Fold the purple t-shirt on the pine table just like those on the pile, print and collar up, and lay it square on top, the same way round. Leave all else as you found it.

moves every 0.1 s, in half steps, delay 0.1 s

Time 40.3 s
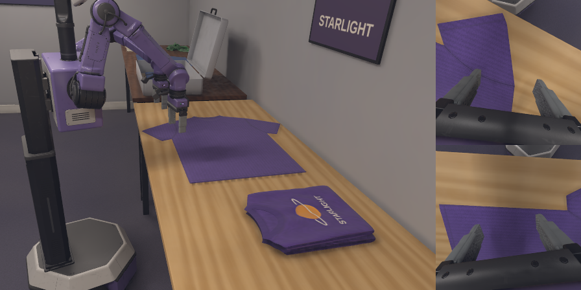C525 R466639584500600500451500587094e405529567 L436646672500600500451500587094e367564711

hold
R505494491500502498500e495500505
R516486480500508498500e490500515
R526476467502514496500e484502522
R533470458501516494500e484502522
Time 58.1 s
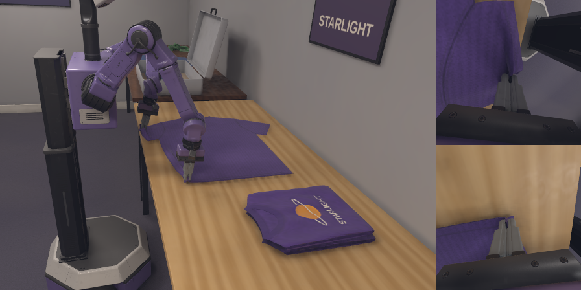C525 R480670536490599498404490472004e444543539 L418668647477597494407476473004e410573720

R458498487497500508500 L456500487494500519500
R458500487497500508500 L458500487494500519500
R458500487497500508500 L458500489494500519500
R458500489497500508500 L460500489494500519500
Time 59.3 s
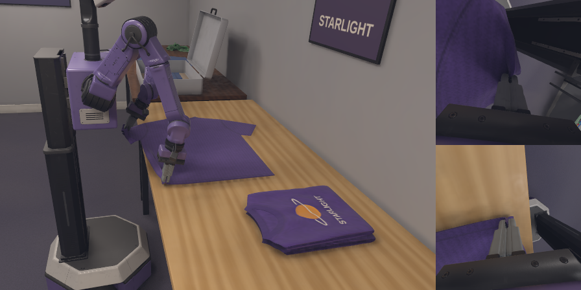C525 R460670530478597494407477473004e440540539 L398668641449585486418447476004e412581722

R479500494498500504500 L479500494497500508500
R483500496498500504500 L483500494499500508500
R488500497 L490500497
hold
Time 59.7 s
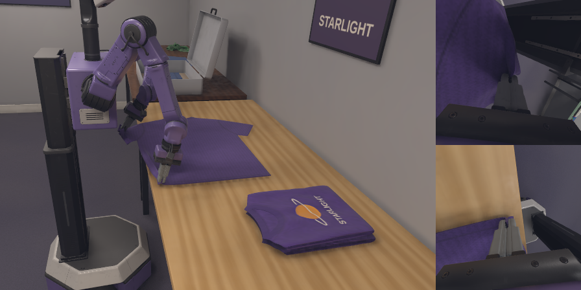C525 R457670529475597493407475473004e439539539 L394668640445582485421443477004e413584722

L498500500
hold
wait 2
R500496500498502502500 L500488500498500500500
R500494500498502504500 L500478500
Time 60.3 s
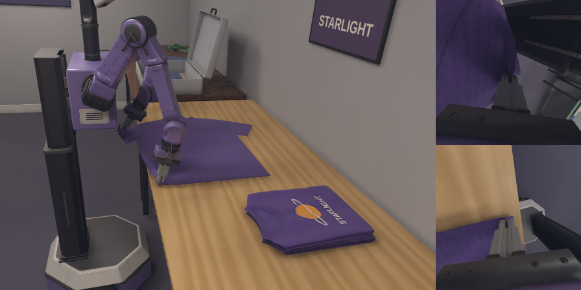C525 R456670529475597493407474473004e439539539 L394668640444582485422442477004e413584722

R502490500497502506500 L502466502
R502488500499500506500 L506462501498498500500
R504488500497500508500e504500516 L510456503
R504486502497500510500e506500515 L515454504498500502500
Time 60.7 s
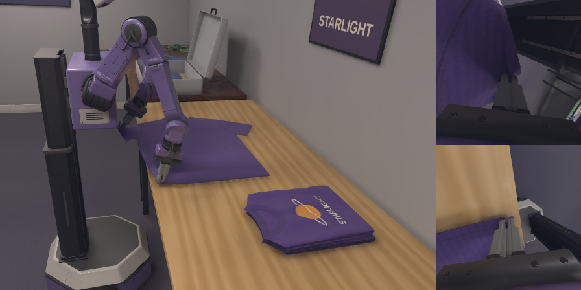C525 R456669529472596492408471474004e439539540 L394663640445582484422442477004e411582723

R504486502497500510500 L519450506
R508484503497500510500 L525446509
R510484503497500512500 L533444510500500502500
R512484503495500513500 L542444513498500504500
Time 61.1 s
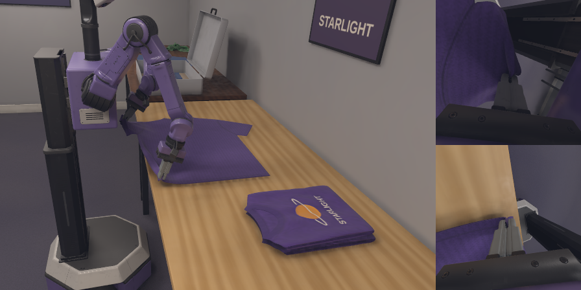C525 R457666529467594491410465475004e440539542 L398655641444581483422442478004e407578725

R515484504496500515500 L550446516
R519486506496500515500 L560446517
R521486506496500515500 L569450520500500504500
R525486505496500515500 L577454521
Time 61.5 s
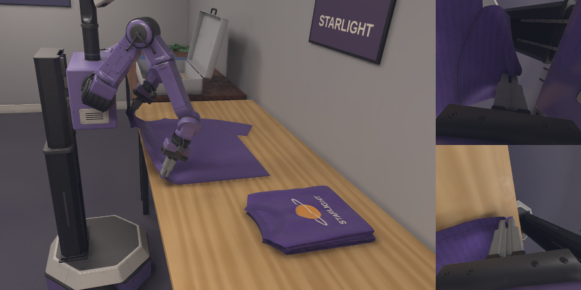C525 R460664530459590488413457476004e442540544 L406645644443580482423440478004e404574726

R527488507496500515500 L585460524500500504500
R529490509496500517500 L592466528
R529492509496500517500 L598476529498500502500
R531494508496500517500 L600486531498500502500
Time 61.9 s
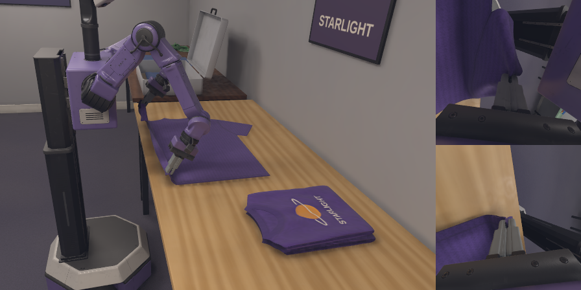C525 R464661531451586486417449477004e446544546 L421637648441579482424439478004e406571723

R531496508496500517500 L602496530
R531500508496500517500 L602506530500500504500
R529502509496500517500 L600516531
R529504509494500515500 L598524529
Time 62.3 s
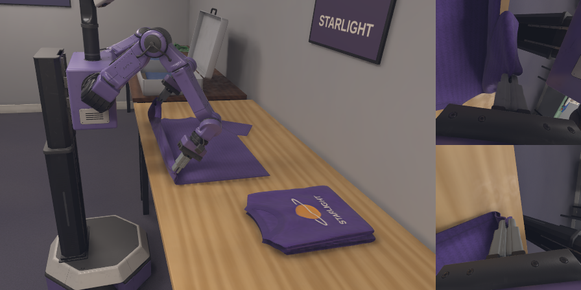C525 R470660533442580484423440478004e452549548 L439635653440578482425437478004e411571718

R527506509494500515500 L592534528500500502500
R525508507496500515500 L585540524
R523510505496500515500 L577548523498500502500
R521512506498500514500 L569552520
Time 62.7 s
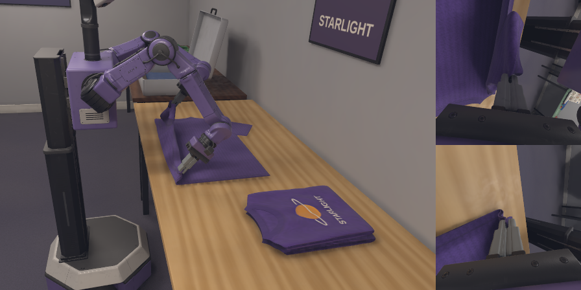C525 R475661534435574481429433480004e458556551 L455640658438576481427436478004e420574710

R517512504496500515500 L558556517500502502500
R515512504496500515500 L550556514
R512512503495500513500 L542558511500500502500
R510512503497500512500 L533556510
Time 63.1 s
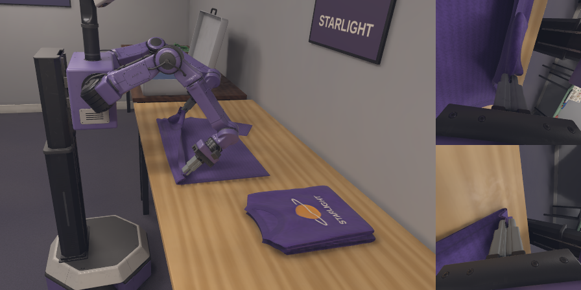C525 R478663535429567480435426482004e462563552 L467649661437575481427434479004e427581701

R506510503497500510500 L525556509
R504510504497500510500 L519550506500500500500
R504510502497500508500 L513546505500500502500
R502510500497500508500 L508542503
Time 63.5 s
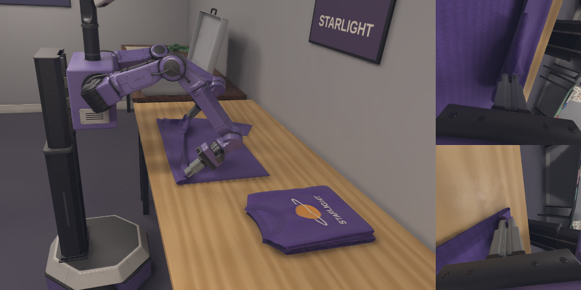C525 R480665536424562479440422483004e465569553 L472659663437575481428434479004e431589696

R502508500499500506500 L506538501
R500506500499500506500 L504534500
R500504500
L500510500
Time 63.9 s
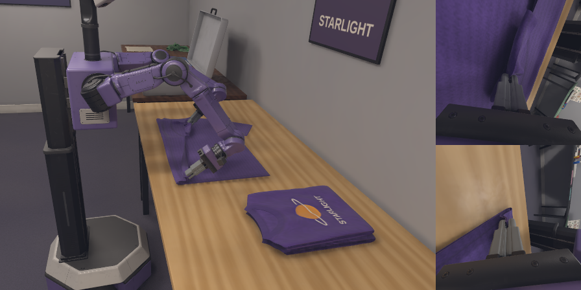C525 R480667536422558478444419484004e467573554 L473666663436574481429433479004e433594693

hold
hold
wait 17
R500500500 L494502499498500502500
R502500502 L490504497498502504500
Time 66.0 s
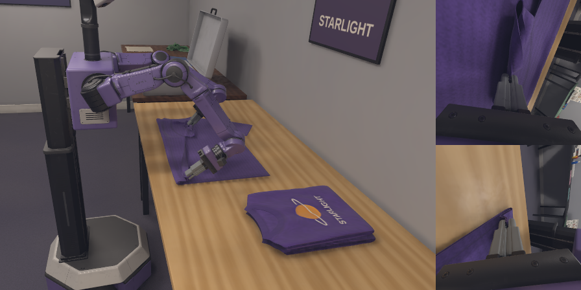C525 R480667536421558478445418484004e467574554 L473667663436575481428433479004e433595693

L488506497499502506500
R504500502498498502500 L488506497499502506500
L488506497499500506500
L488504497499500506500
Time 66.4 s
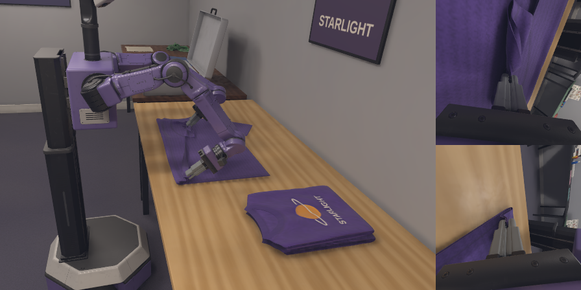C525 R481667536421558478445418484004e467574554 L472668663434573481430432480004e433596693

L492502497498500504500
R500500500
L498500498
hold
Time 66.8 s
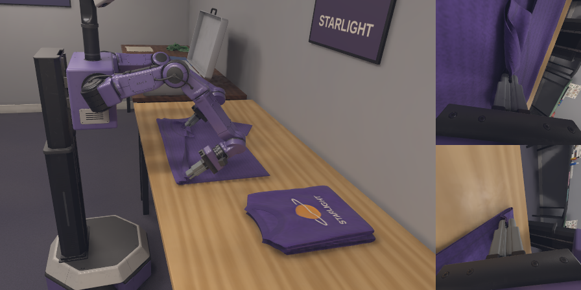C525 R481667536421557477445418484004e467575554 L470669662432571480432429481004e433597693

hold
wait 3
R502498502500500500521 L500498502500500500522
L502498502
R504496502 L504496502
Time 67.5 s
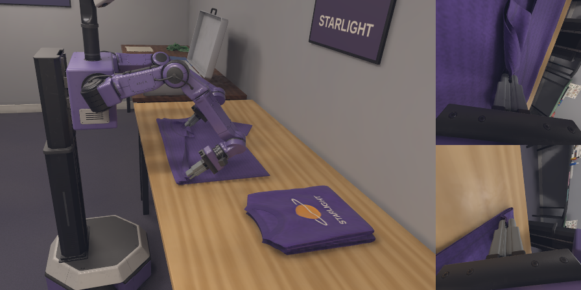C525 R481668536421557477445418484004e467575554 L470669662432571480432429481015e433596693

hold
R504496502502500498500 L504496502
hold
R502498502
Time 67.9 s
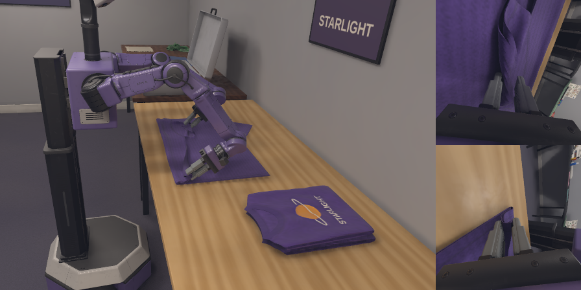C525 R482667536421557477445418484025e467575554 L471668662432571480432429481026e433597692

L500498500
hold
hold
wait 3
R512500503501500492500 L513500505503498492500
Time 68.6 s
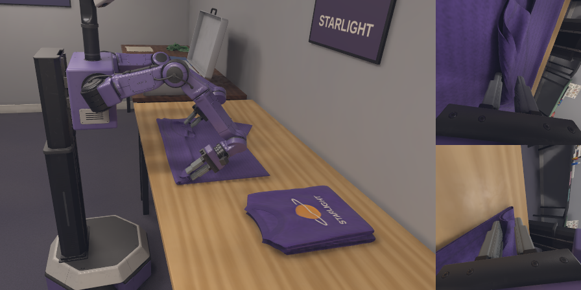C525 R482667536422558477445418484025e467574554 L471668662432571480432429481026e433596692

R525502507504500483500 L527500509506498483500
R535502510507500475500 L538500512507498477500
R536502512509500473500 L538502512509500475500
R535502510509500473500 L537502510507500475500
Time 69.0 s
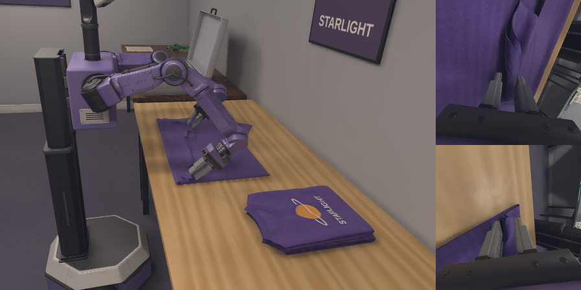C525 R486667537428566479437425482025e467573554 L476668664439577482426437478026e433595693

R535502510507500473500 L537500510507500475500
R535502510507500473500 L540500511507500475500
R536502512507500471500 L540500511507500475500
R535504510509500471500 L538502512507500475500
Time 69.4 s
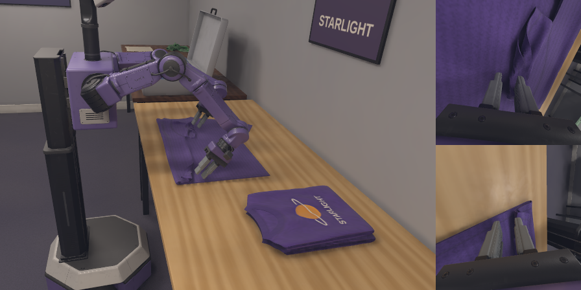C525 R492668539438576482427435479025e465568552 L481668665450585485418448476026e432593694

R535504510509500471500e488476499 L538500512507500475500
R535502510509500473500 L538500512507500475500
R537500510507500473500 L540498511507500475500
R536490512507500473500 L538490512507500477500e496482504
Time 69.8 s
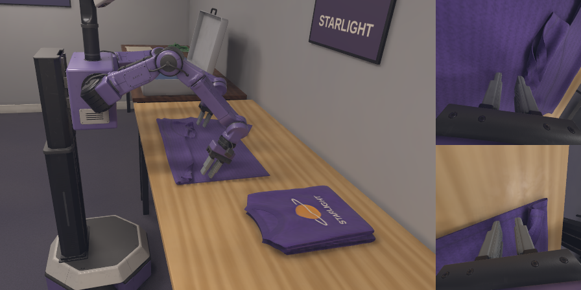C525 R499668541454588487416452476025e463564552 L489668668465593490411464474026e432591696

R535480510509500473500 L535478510507500477500e496474504
R531464510509500473500 L531466508506500479500
R529456509509500473500 L529456509506500479500
R527448507507500473500 L527448509506500481500
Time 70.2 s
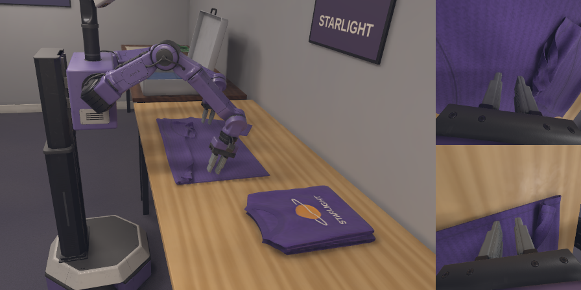C525 R505665543467594491410466474025e459558550 L495665669476597494407476473026e431588697

R525444507507500473500 L525444507506500481500
R521444506507500473500 L521444506506500481500
R517448506509500473500 L517448504506500479500
R511456505509500473500 L511454505506500479500
